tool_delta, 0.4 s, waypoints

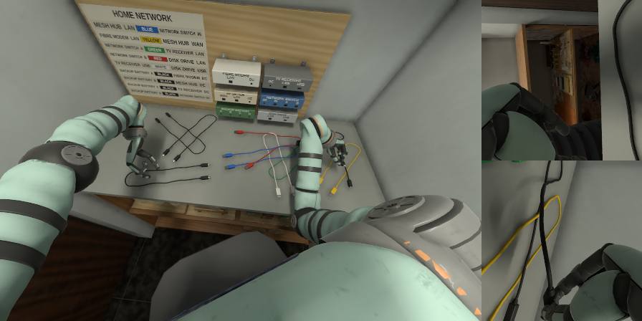R 395 488 329, 44 68 -58, 80 -1 60, 0, tips 13 32 104, 14 51 106, 5 37 56. L -282 488 271, 58 75 -31, 47 0 88, 16, tips 12 -19 105, 13 -59 105, 6 -36 63. Base. Head -22 50. Camera 570, 4 83 55, 100 -4 0

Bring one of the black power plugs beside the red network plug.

R546460450464500465500t501511496i501488496m500500498 L501500500500500500501i500500500m500500500 B500500501 E501500
